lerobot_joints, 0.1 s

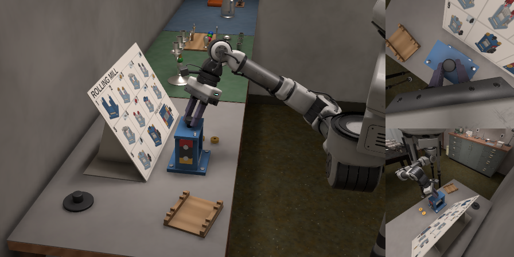R joints 75 79 -62 101 -79 98 -34, 720 -165 152, 22 40 -89, 88 -48 0, 28. Torso joints 605. Base. Camera 227 910 788, 36 -79 -49, -91 -42 1
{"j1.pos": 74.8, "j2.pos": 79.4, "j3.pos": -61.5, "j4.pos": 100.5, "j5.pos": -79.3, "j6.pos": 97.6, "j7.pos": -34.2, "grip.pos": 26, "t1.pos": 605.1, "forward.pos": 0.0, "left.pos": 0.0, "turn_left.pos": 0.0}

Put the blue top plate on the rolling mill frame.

{"j1.pos": 74.9, "j2.pos": 79.5, "j3.pos": -61.5, "j4.pos": 100.7, "j5.pos": -79.2, "j6.pos": 97.6, "j7.pos": -34.1, "grip.pos": 38, "t1.pos": 605.3, "forward.pos": 0.1, "left.pos": -0.1, "turn_left.pos": 0.0}
